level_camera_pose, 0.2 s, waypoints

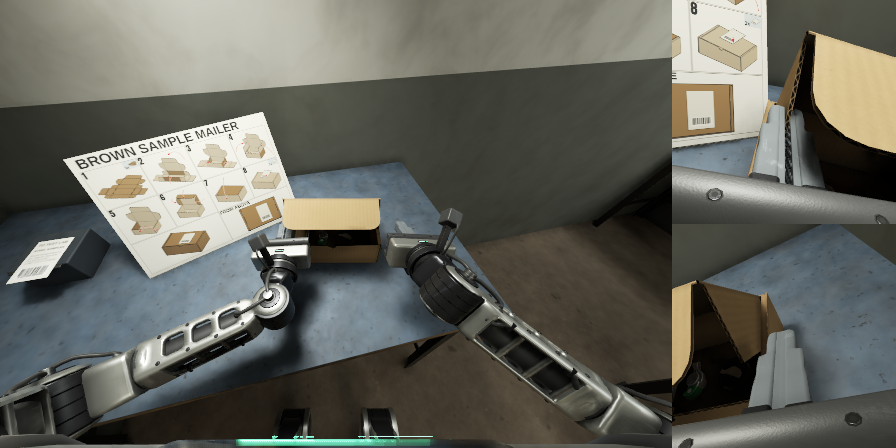R 144 379 323, -6 40 92, 99 10 2, 0. L -114 394 356, -4 6 100, 100 -4 4, 2. Base. Head 0 49. Camera 518, 0 75 66, 100 0 0
R536595331494540592599510502000 L472599339496506600600496504002 B500500500 E500500

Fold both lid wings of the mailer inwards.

R538593333489553584599514504000 L472599339495508600600497505000 E501500
